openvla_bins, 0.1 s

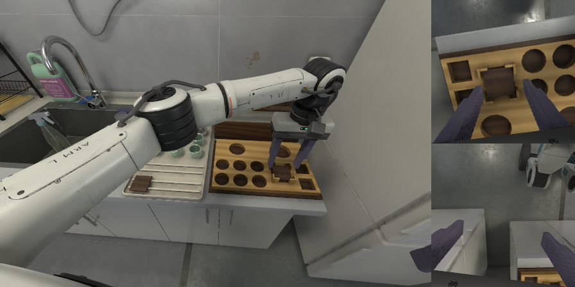R 358 173 217, 0 72 69, -97 -16 17, 128. L 206 58 501, 0 72 69, -100 -5 6, 66. Base. Camera 1275, 0 -72 -69

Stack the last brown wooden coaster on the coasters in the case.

128 128 128 128 128 128 255 112 128 127 128 128 128 137 128 128 128
